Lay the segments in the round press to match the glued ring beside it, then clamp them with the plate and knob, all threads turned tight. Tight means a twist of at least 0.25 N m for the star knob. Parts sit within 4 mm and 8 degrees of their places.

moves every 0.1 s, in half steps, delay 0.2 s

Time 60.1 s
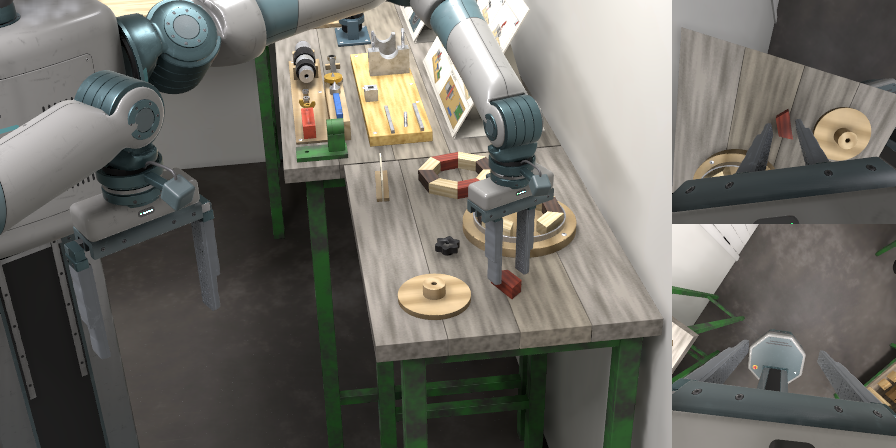C530 R438672490500600500419500441128e377617432 L554734597500600500412500453043e521626664

hold
hold
L498498502500502500460
L498498502500502500460
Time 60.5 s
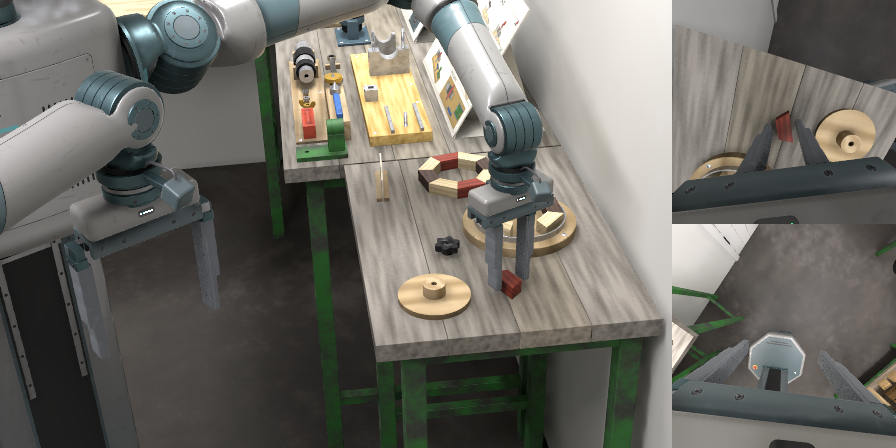C530 R438672490500600500419500441128e377617432 L554736597500600500412500453043e521627664

L498498502500500500465
hold
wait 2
L498486500
L498470502500498500500
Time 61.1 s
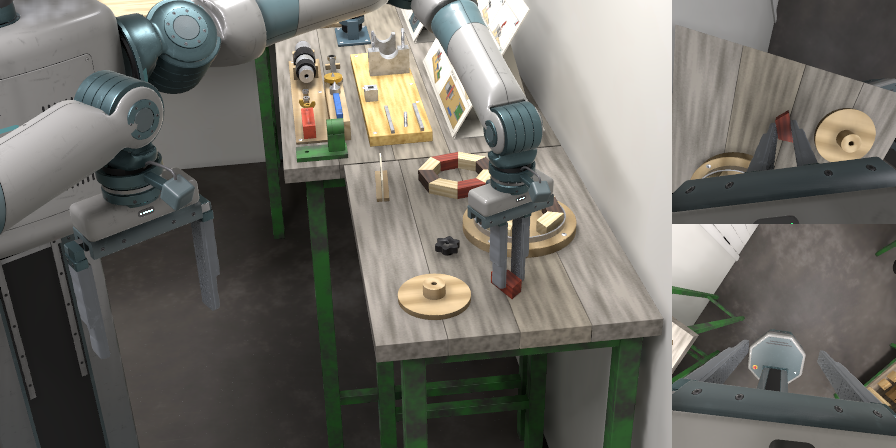C530 R438672490500600500419500441128e377617432 L554736597500600500412500453025e521627664

L499448506500482500500
L503434515500464500500
L510428533500442500500
L520434553500430500500e471464533
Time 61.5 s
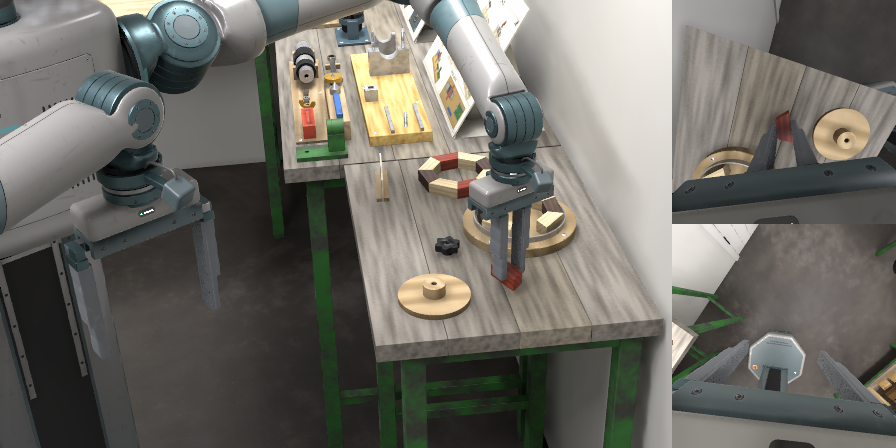C530 R438672490500600500419500441128e377617432 L554729598500600500416500445025e519624666

L527450575500420500500e466464536
L533468589500414500500e466468534
L535488597500412500500e470470528
L535500595500416498500e475478523
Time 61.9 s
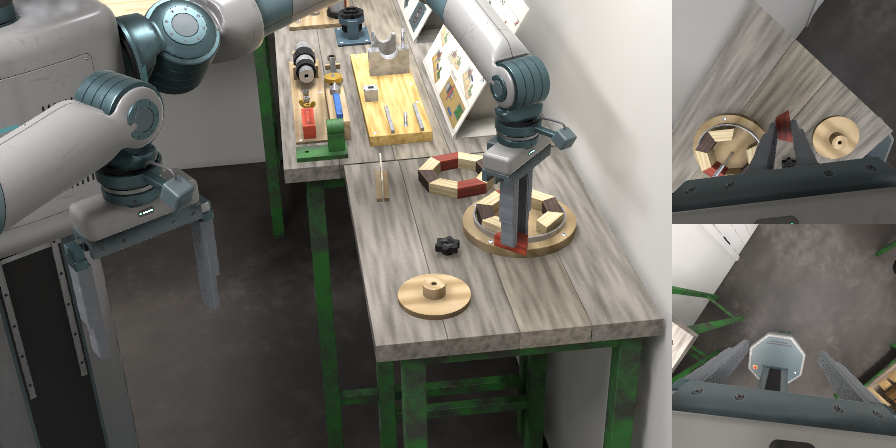C530 R438672490500600500419500441128e377617432 L559720609499600500448500414025e513617672

L531508586500426498500
L526510571500438498500
L518508553500454500500
L511506533500470500500
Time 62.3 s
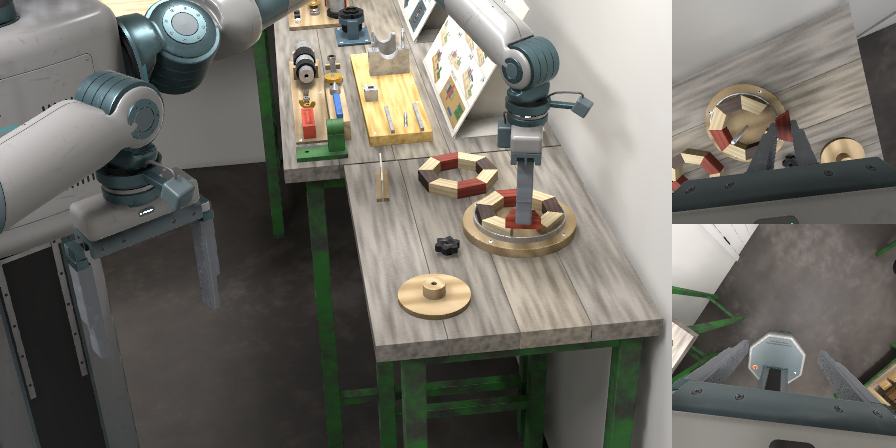C530 R438672490500600500419500441128e377617432 L564721624500600500492500400025e509613676

L504502519502484500500
L500500508
hold
hold
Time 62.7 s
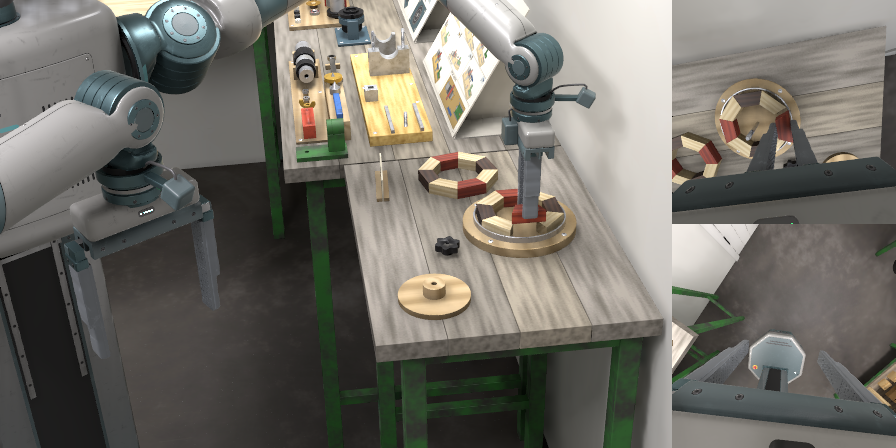C530 R438672490500600500419500441128e377617432 L566722628500600500506500400025e509613676

L498504502500498500500
L498512502
L498520502
L498522502
L498520502
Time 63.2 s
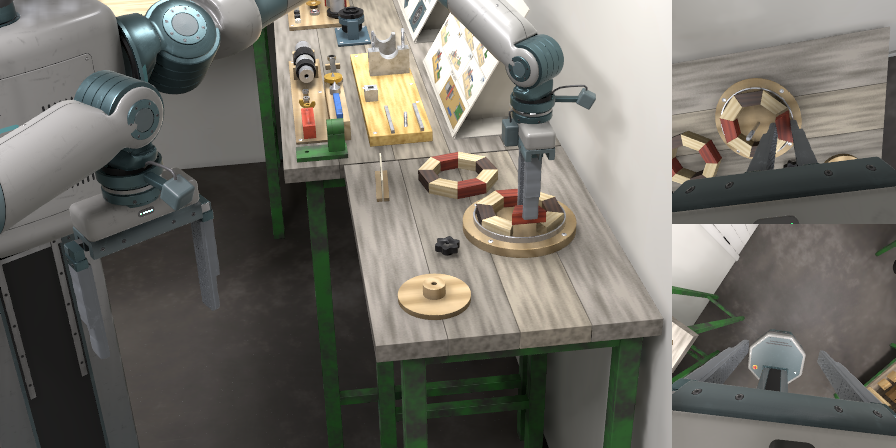C530 R438672490500600500419500441128e377617432 L566724629499600500507500400025e510614675

L497514504
L497510504498498498500
L497506504
L497508504
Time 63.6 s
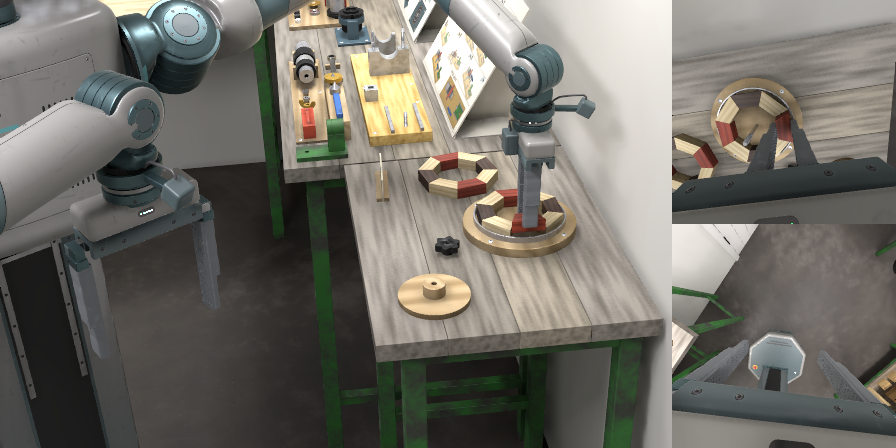C530 R438672490500600500419500441128e377617432 L566728629499600500507500400025e510615675

L498510502500500500500
L498512500
L498510500
L498508500
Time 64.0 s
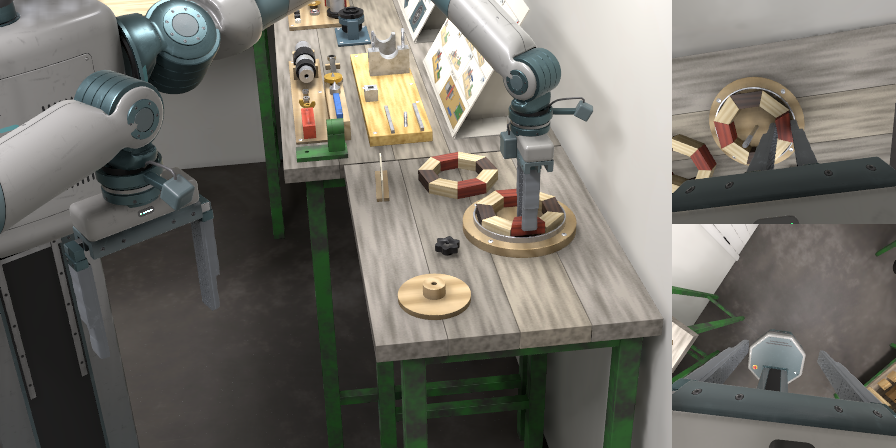C530 R438672490500600500419500441128e377617432 L566729629500600500507500400025e511615674

hold
L496502499
hold
hold
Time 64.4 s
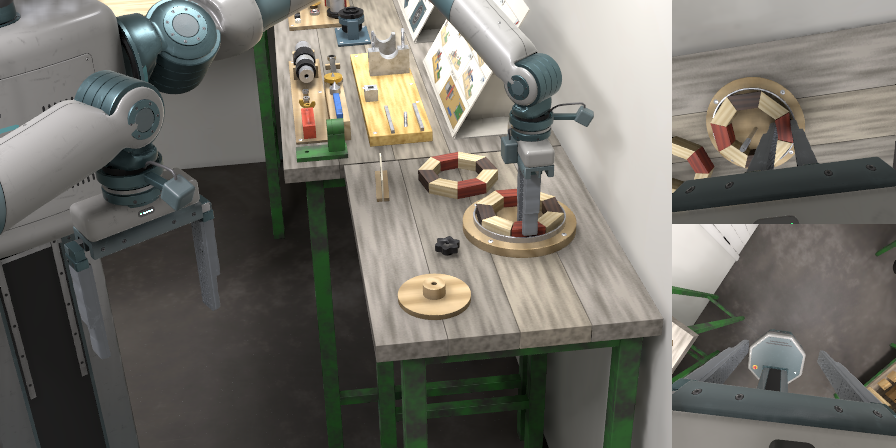C530 R438672490500600500419500441128e377617432 L566731629500600500507500400025e511616674

L498498500500500500518
hold
L498496500
hold
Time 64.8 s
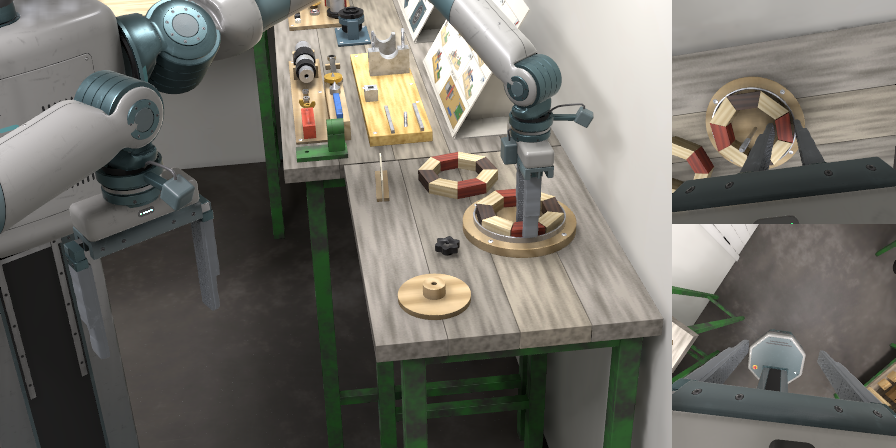C530 R438672490500600500419500441128e377617432 L566731629500600500507500400043e511616674

L498494502
L498484502
L494472499500498500511
L479458485500488500500
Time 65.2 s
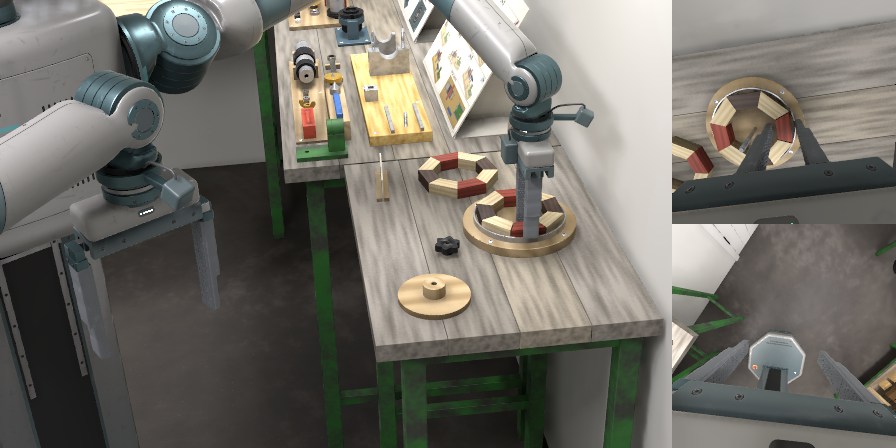C530 R438672490500600500419500441128e377617432 L566731629500600500507500400043e511616674

L460454467500476500500
L430460443500462500500
L406472421500450500500
L389484407500444500500e502502498
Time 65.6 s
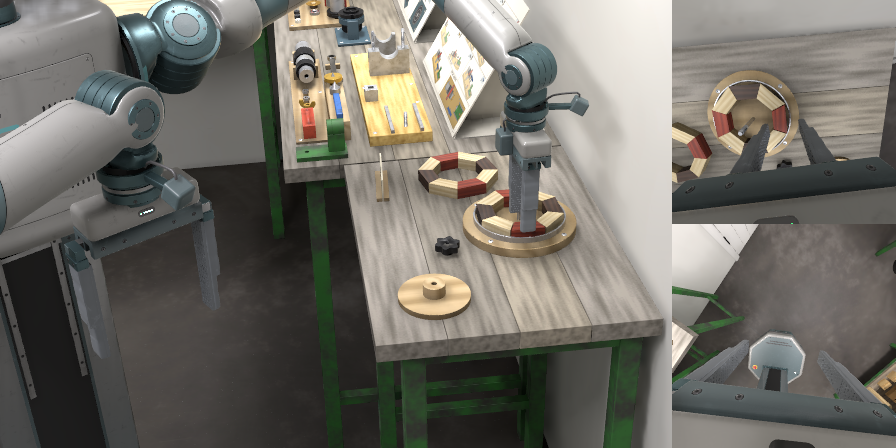C530 R438672490500600500419500441128e377617432 L561724624500600500519500402054e509612676

L381492404500440500500e509514494
L382500402500440500500
L385506405498442500500
L397512415498448502500
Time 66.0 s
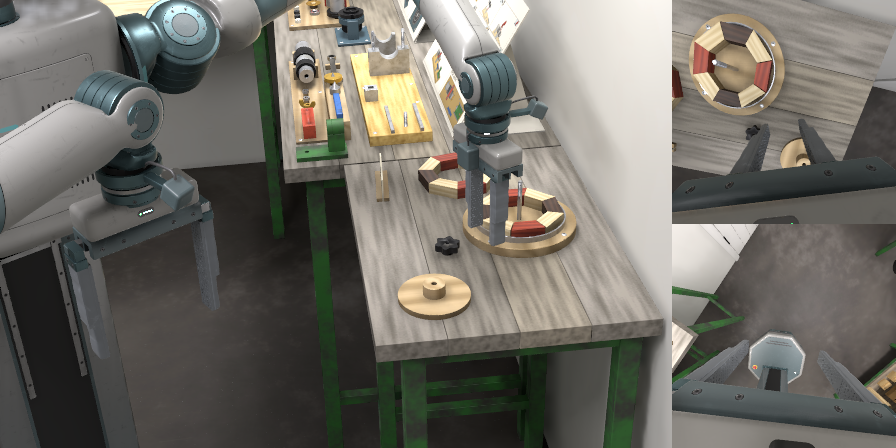C530 R438672490500600500419500441128e377617432 L542722608500600501551500414054e510613675

L413514429498456502500
L437514450500466502500
L458510467500478502500
L477506483500488500500
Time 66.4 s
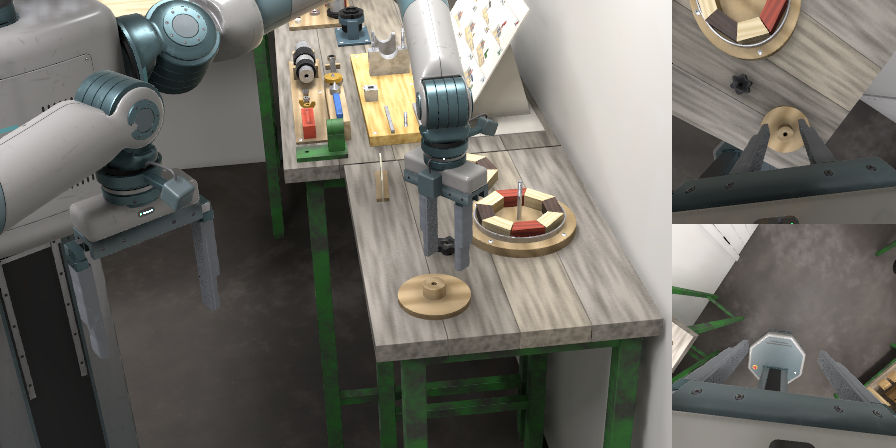C530 R438672490500600500419500441128e377617432 L527725595500600500572500431054e515619670

hold
L494498499
hold
hold
